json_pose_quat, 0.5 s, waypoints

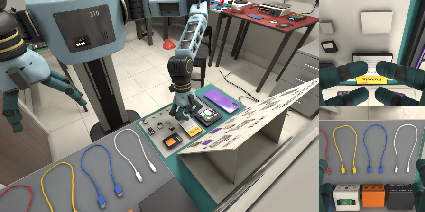R 463 -198 1046, 0 0 -100, 0 100 0, 112, tips 19 -66 131, 19 66 131, -19 66 131, -19 -66 131. L 523 188 803, 29 0 -96, 2 100 1, 7, tips 19 12 109, 19 -12 109, -19 -11 109, -19 11 109. Base. Camera 809 -123 1297, -59 37 -71, 56 83 -3
{"right": {"position": [0.463, -0.198, 1.046], "rotation": [0.002, 0.000, -1.000, 0.000], "gripper": 0.112, "thumb": [0.019, -0.066, 0.131], "index": [0.019, 0.066, 0.131], "middle": [-0.019, 0.066, 0.131], "ring": [-0.019, -0.066, 0.131]}, "left": {"position": [0.523, 0.188, 0.803], "rotation": [0.149, 0.011, 0.989, 0.002], "gripper": 0.007, "thumb": [0.019, 0.012, 0.109], "index": [0.019, -0.012, 0.109], "middle": [-0.019, -0.011, 0.109], "ring": [-0.019, 0.011, 0.109]}, "base": [0.000, 0.000, 0.000]}

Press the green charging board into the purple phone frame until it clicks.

{"right": {"position": [0.463, -0.199, 1.046], "rotation": [0.001, 0.000, -1.000, 0.000]}, "left": {"position": [0.476, 0.098, 0.794], "rotation": [0.253, 0.016, 0.967, -0.007], "gripper": 0.006, "thumb": [0.019, 0.011, 0.109], "index": [0.019, -0.011, 0.109]}}
